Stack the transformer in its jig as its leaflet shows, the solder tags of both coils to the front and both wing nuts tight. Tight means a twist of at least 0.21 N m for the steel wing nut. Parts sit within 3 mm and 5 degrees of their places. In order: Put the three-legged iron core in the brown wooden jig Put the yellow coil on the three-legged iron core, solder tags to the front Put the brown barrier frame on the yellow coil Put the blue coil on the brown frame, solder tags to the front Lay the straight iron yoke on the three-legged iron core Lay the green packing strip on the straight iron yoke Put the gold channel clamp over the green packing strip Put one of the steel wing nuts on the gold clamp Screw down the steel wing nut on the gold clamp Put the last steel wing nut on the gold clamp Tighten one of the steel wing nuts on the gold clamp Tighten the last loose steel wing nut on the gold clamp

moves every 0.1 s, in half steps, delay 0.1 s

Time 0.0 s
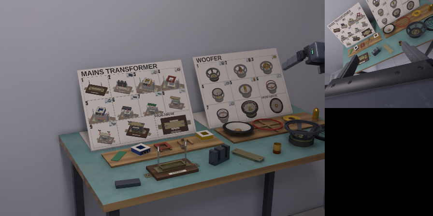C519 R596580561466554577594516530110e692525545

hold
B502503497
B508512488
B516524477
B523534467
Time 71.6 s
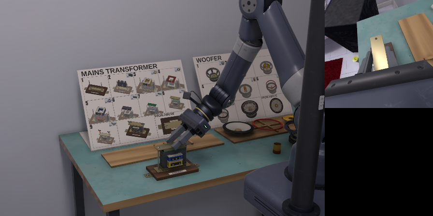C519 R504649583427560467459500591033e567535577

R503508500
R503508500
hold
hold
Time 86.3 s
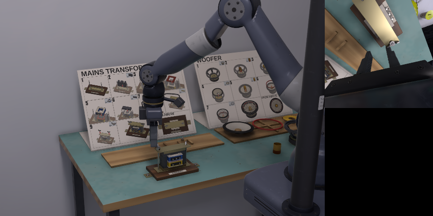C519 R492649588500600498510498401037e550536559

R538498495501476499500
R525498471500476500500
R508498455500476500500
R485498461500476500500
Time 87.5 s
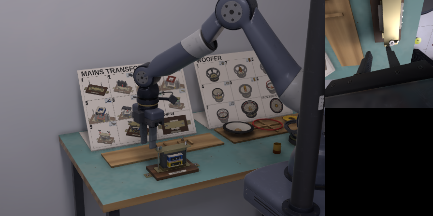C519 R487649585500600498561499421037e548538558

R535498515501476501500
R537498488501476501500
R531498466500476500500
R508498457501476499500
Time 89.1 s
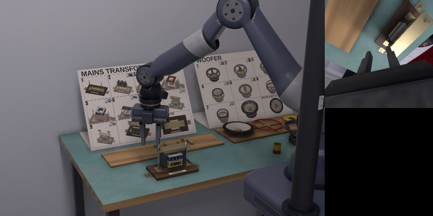C519 R490649585500600498598500481036e549536558

R508498455500476500500
R500498452500476500500
R493498456500476500500
R471498472500476500500
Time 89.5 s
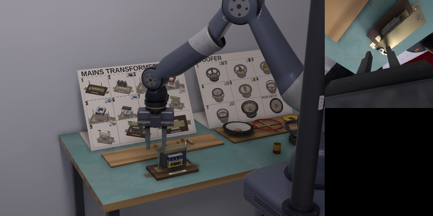C519 R493649577500600498600500499037e551534554

R459500493499476501500
R469500514500476503500
R486498531500476503500
R493498538500476500500
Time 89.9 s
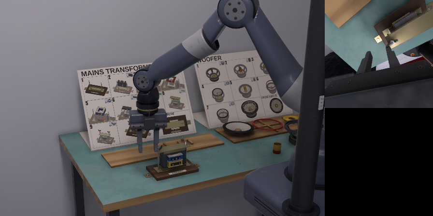C519 R487649574500600498598500518037e548536553

R502498538501476501500
R527500527501476501500
R544498509501476501500
R541498487500476500500
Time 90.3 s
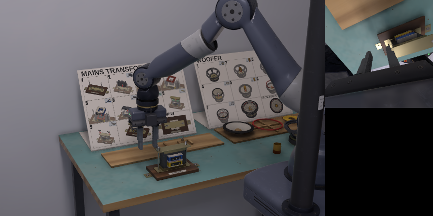C519 R488649581500600498594501535036e548537556

R529498464500476500500
R524500453500476500500
R519498466500480500500
R509498508
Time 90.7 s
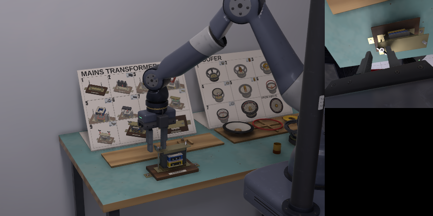C519 R494649576500600498585501552037e552533553

R505500535
R503500528
R501498507500500500500
hold
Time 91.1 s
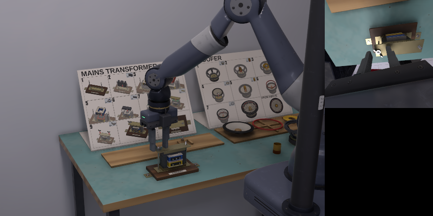C519 R495649579500600498583501556037e553533555

hold
R501490501
R503480503500506500500
R506468514500520500500
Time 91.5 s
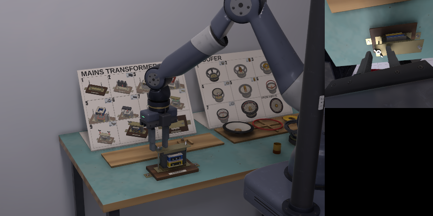C519 R495649579500600498583501556037e553533554

R513460530500538500500
R520460554500562500500
R529466576500584500500
R535480593500596500500
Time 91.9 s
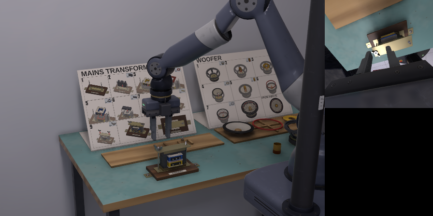C519 R497641586500600499596501529037e557530556

R539492606500602500500
R542498611500604500500
R543500610501606499500
R542508606501604499500
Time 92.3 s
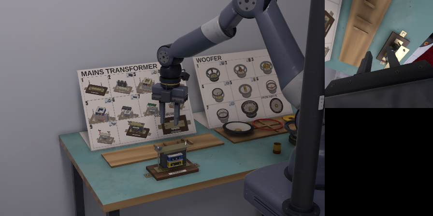C519 R505638608499600499589501455037e561532565

R539520603500604500500
R535540593500606500500
R530558578500602500500
R525570555500588500500
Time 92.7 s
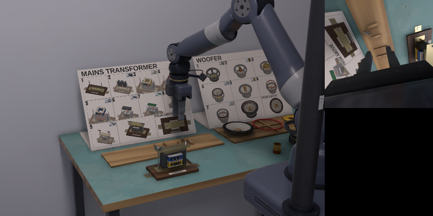C519 R513643630500600499530500405037e561538578

R516568535500570500500
R509552517503546500500
R506532506503524500500
R504514499
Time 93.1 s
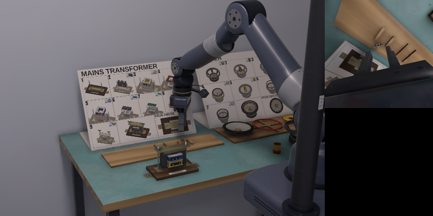C519 R517658639500600500477500403037e559547587

R501504499500502500500
hold
R501496499
hold
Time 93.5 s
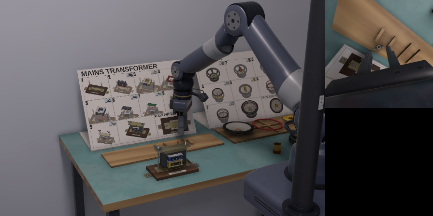C519 R517660639500600500472500404037e558548588

hold
R501506499
R501514499
R501524499
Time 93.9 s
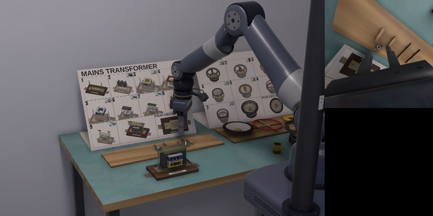C519 R517660639500600500473500404037e558548588

R503528500500500503500
R503522500
R501512499
R501504499
